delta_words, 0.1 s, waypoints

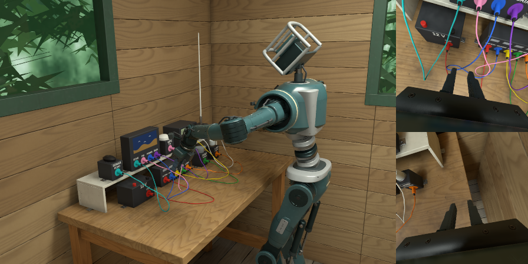R 324 578 2207, -42 87 27, 55 0 84, 27. L -117 578 1539, -42 87 27, 54 0 84, 27. Base. Camera 1559, -1 26 97, 100 3 0

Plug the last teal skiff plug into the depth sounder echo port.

R up 1 L right 9 down 4 near 3 ccw 1 B500500500
